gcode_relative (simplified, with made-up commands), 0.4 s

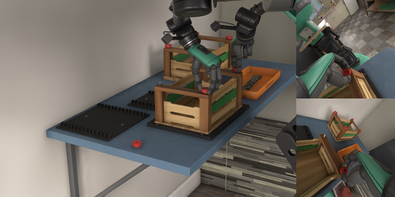R 354 -128 158, -2 -1 -100, 51 -86 0, 18, tips 14 30 124, 24 63 124, 5 63 125, -10 43 56, -22 42 51. L 354 121 157, 0 -1 -100, 100 -3 0, 19, tips 14 -29 124, 25 -63 126, 6 -63 125, -10 -43 56, -22 -42 51. Base. Camera -284 1435 667, 51 -79 -35, -84 -54 -3

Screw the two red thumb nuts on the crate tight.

T1 G91 G1 X-0.1 Y0.0 Z0.8 A0.6 B-0.1 C7.1 S21.7
T1 M100 (thumb) -2.7 -23.9 7.6
T1 M100 (index) 1.2 9.8 2.3
T1 M100 (middle) -0.7 12.4 4.4
T2 G91 G1 X0.0 Y1.0 Z1.0 A-0.1 B0.1 C6.8 S21.3
T2 M100 (thumb) 1.8 17.4 3.6
T2 M100 (index) 2.2 -11.1 3.2
T2 M100 (middle) -1.0 -7.8 2.6
